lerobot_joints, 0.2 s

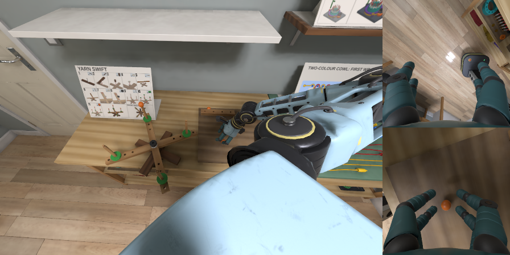R joints 63 115 -109 130 -109 33 -100, 263 -405 59, 26 14 -96, 47 -88 0, 36, tips 19 -26 131, 19 26 131, -19 26 131, -19 -26 131. L joints 111 80 -92 82 -89 109 -87, 430 516 344, 0 0 -100, 0 -100 0, 112, tips 19 66 131, 19 -66 131, -19 -66 131, -19 66 131. Torso joints 751. Base. Head -42 55. Camera 106 -48 641, 43 -39 -82, -67 -75 0
{"right_j1.pos": 62.9, "right_j2.pos": 114.8, "right_j3.pos": -108.8, "right_j4.pos": 130.3, "right_j5.pos": -108.5, "right_j6.pos": 33.2, "right_j7.pos": -99.5, "right_grip.pos": 33, "right_thumb_x.pos": 18.6, "right_thumb_y.pos": -26.5, "right_thumb_z.pos": 131.4, "right_index_x.pos": 18.6, "right_index_y.pos": 26.2, "right_index_z.pos": 131.1, "right_middle_x.pos": -18.6, "right_middle_y.pos": 26.5, "right_middle_z.pos": 131.2, "right_ring_x.pos": -18.6, "right_ring_y.pos": -26.4, "right_ring_z.pos": 131.3, "left_j1.pos": 111.2, "left_j2.pos": 80.0, "left_j3.pos": -92.3, "left_j4.pos": 82.5, "left_j5.pos": -88.7, "left_j6.pos": 108.9, "left_j7.pos": -87.4, "left_grip.pos": 100, "left_thumb_x.pos": 18.6, "left_thumb_y.pos": 66.1, "left_thumb_z.pos": 131.0, "left_index_x.pos": 18.6, "left_index_y.pos": -66.1, "left_index_z.pos": 131.0, "left_middle_x.pos": -18.6, "left_middle_y.pos": -66.1, "left_middle_z.pos": 131.0, "left_ring_x.pos": -18.6, "left_ring_y.pos": 66.1, "left_ring_z.pos": 131.0, "t1.pos": 751.1, "forward.pos": 0.0, "left.pos": 0.0, "turn_left.pos": 0.0, "pan.pos": -41.7, "tilt.pos": 54.6}

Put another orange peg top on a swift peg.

{"right_j1.pos": 62.4, "right_j2.pos": 110.9, "right_j3.pos": -112.0, "right_j4.pos": 127.3, "right_j5.pos": -112.8, "right_j6.pos": 29.9, "right_j7.pos": -95.8, "right_grip.pos": 32, "right_thumb_x.pos": 18.6, "right_thumb_y.pos": -26.8, "right_thumb_z.pos": 131.4, "right_index_x.pos": 18.6, "right_index_y.pos": 26.5, "right_index_z.pos": 131.2, "right_middle_x.pos": -18.6, "right_middle_y.pos": 27.4, "right_middle_z.pos": 131.3, "right_ring_x.pos": -18.6, "right_ring_y.pos": -27.1, "right_ring_z.pos": 131.0, "left_j1.pos": 111.2, "left_j2.pos": 79.9, "left_j3.pos": -92.3, "left_j4.pos": 82.4, "left_j5.pos": -88.7, "left_j6.pos": 108.9, "left_j7.pos": -87.4, "left_grip.pos": 100, "left_thumb_x.pos": 18.6, "left_thumb_y.pos": 66.1, "left_thumb_z.pos": 131.0, "left_index_x.pos": 18.6, "left_index_y.pos": -66.1, "left_index_z.pos": 131.0, "left_middle_x.pos": -18.6, "left_middle_y.pos": -66.1, "left_middle_z.pos": 131.0, "left_ring_x.pos": -18.6, "left_ring_y.pos": 66.1, "left_ring_z.pos": 131.0, "t1.pos": 751.1, "forward.pos": 0.0, "left.pos": 0.0, "turn_left.pos": 0.0, "pan.pos": -41.6, "tilt.pos": 54.6}
